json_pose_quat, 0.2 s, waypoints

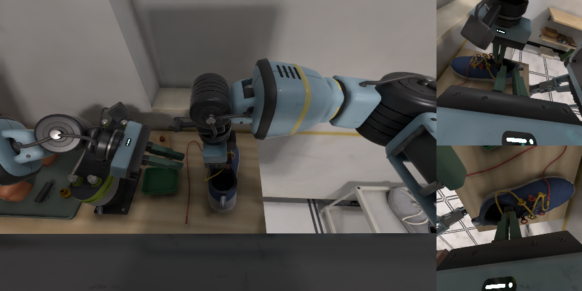R 404 0 944, 2 -6 -100, 100 0 2, 5. L 371 91 1005, -1 -89 -46, -100 1 0, 14. Base. Head 0 54. Camera 162 0 1351, 59 0 -81, 0 -100 0
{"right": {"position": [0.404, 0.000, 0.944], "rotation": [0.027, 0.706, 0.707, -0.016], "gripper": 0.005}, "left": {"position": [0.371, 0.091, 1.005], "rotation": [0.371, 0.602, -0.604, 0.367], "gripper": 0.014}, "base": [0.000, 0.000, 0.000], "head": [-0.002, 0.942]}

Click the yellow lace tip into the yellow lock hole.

{"right": {"position": [0.404, 0.000, 0.932], "rotation": [0.025, 0.706, 0.707, -0.017], "gripper": 0.000}, "left": {"position": [0.372, 0.091, 1.005]}}
